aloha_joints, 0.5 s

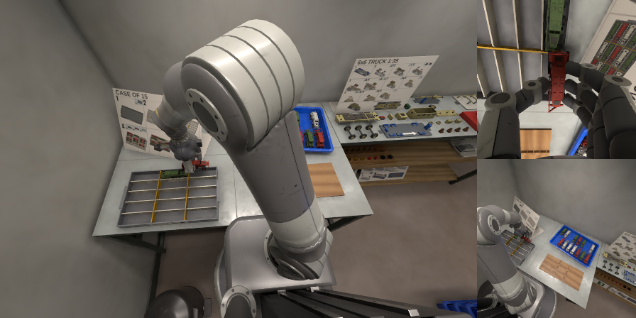R joints -52 21 -12 116 -10 48 25, 428 316 114, 6 -1 -100, 100 3 6, 21, tips 0 -23 175, 30 21 178, 0 21 178, -30 21 178. Torso joints 695. Base. Head -5 57. Camera 9 152 770, 54 -4 -84, -8 -100 0
[-0.911, 0.370, -0.204, 2.019, -0.174, 0.837, 0.436, 0.14, 0.000, -0.023, 0.175, 0.030, 0.021, 0.178, 0.000, 0.021, 0.178, -0.030, 0.021, 0.178, 0.695, 0.000, 0.000, 0.000, -0.081, 1.001]

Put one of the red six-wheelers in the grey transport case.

[-1.052, 0.589, -0.164, 1.671, -0.216, 1.001, 0.622, 0.04, 0.000, -0.005, 0.169, 0.030, 0.010, 0.174, 0.000, 0.013, 0.175, -0.030, 0.010, 0.175, 0.695, 0.000, 0.000, 0.000, -0.080, 1.001]
